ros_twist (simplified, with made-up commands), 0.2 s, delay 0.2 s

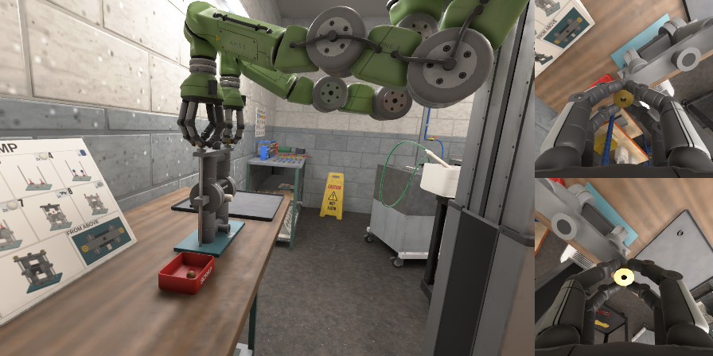R 574 -152 277, 0 0 -100, 68 -73 0, 8, tips 19 -12 146, 18 12 145, -18 11 145, -18 -11 145. L 581 38 279, 0 0 -100, -61 -80 0, 2, tips 19 9 146, 18 -10 146, -18 -11 146, -18 9 146. Base. Camera 334 649 318, 14 -97 -18, -99 -15 6

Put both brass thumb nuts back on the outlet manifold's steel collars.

right_twist: {linear: {x: 0.003, y: -0.001, z: 0.003}, angular: {x: 0.01, y: 0.00, z: 1.77}}
right_gripper: {position: 0.022}
right_thumb: {thumb_x: 0.003, thumb_y: 0.008, thumb_z: 0.003}
right_index: {index_x: 0.000, index_y: -0.008, index_z: 0.000}
right_middle: {middle_x: 0.000, middle_y: -0.007, middle_z: 0.001}
right_ring: {ring_x: 0.000, ring_y: 0.000, ring_z: 0.000}
left_twist: {linear: {x: 0.003, y: -0.004, z: -0.003}, angular: {x: 0.00, y: 0.00, z: 1.74}}
left_gripper: {position: 0.022}
left_thumb: {thumb_x: -0.005, thumb_y: 0.043, thumb_z: 0.000}
left_index: {index_x: 0.000, index_y: -0.038, index_z: -0.001}
left_middle: {middle_x: 0.000, middle_y: -0.031, middle_z: 0.000}
left_ring: {ring_x: 0.000, ring_y: 0.041, ring_z: 0.000}
cmd_vel: {linear: {x: 0.000, y: 0.000}, angular: {z: 0.00}}
